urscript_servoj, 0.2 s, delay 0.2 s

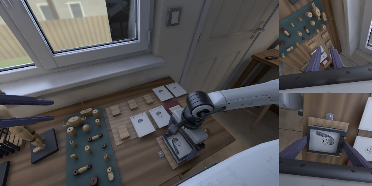R joints 78 74 -106 137 -112 75 -25, 277 -278 49, -2 0 -100, 100 3 -2, 123. L joints 98 66 -75 136 89 -67 -34, 414 124 321, 45 -46 -77, 80 -18 58, 30. Torso joints 380. Base. Camera 145 -32 572, 66 -27 -70, -38 -92 0
servoj([1.3664, 1.2869, -1.8534, 2.3864, -1.9520, 1.3008, -0.4366]) # right
rq_move(9) # right
servoj([1.7023, 1.1451, -1.3130, 2.3764, 1.5570, -1.1703, -0.5979]) # left
rq_move(195) # left
set_torso([0.380])
set_base([0.000, 0.000, 0.0000])

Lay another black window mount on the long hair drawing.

servoj([1.3428, 1.2913, -1.8662, 2.3942, -2.0051, 1.2767, -0.4186]) # right
rq_move(0) # right
servoj([1.7024, 1.1450, -1.3130, 2.3766, 1.5563, -1.1706, -0.5970]) # left
